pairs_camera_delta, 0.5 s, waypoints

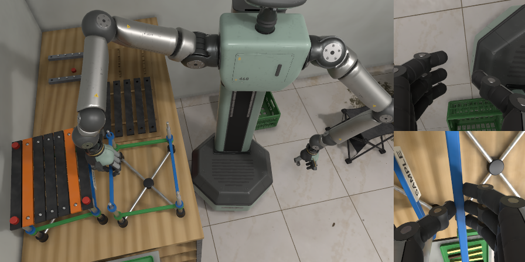R -315 136 1113, 7 52 85, 98 -17 2, 5, tips 0 -11 144, 23 11 146, 0 12 146, -23 12 146. L 585 180 1685, 0 54 84, -100 -1 1, 30, tips 0 25 145, 23 -23 146, 0 -23 146, -23 -23 146. Base. Camera 2050, 0 -54 -84

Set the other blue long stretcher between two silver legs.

R: position x=+0 y=+13 z=+21 rotation rx=-0.1 ry=+0.0 rz=+0.0 grip=-5 thumb thumb_x=+0 thumb_y=+31 thumb_z=-19 index index_x=+0 index_y=-23 index_z=-12 middle middle_x=+0 middle_y=-19 middle_z=-10 ring ring_x=+0 ring_y=-21 ring_z=-10 | L: position x=+0 y=+0 z=+0 rotation rx=+0.3 ry=+0.1 rz=-0.1 grip=-1 thumb thumb_x=+0 thumb_y=+0 thumb_z=-1 index index_x=+0 index_y=+0 index_z=+0 middle middle_x=+0 middle_y=+0 middle_z=+0 ring ring_x=+0 ring_y=+0 ring_z=+0 | base forward=+0 left=+1 turn_left=+0.0
